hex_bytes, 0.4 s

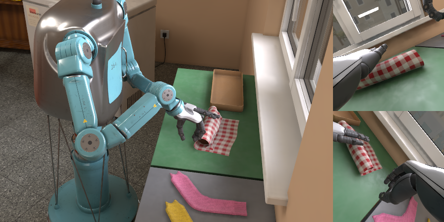R 110 837 1146, -1 100 0, 99 0 15, 25, tips 15 27 125, 21 67 125, 4 67 125. L 150 930 1327, 38 82 -43, -88 46 9, 30, tips 56 -104 75, 26 -143 97, 4 -154 102. Base. Camera 955, 2 54 84, 100 -4 0

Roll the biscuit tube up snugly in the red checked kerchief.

800800800800800800BAB80080080080080080080080080078194387F7F980880BB21800800800800800800800800800800800800
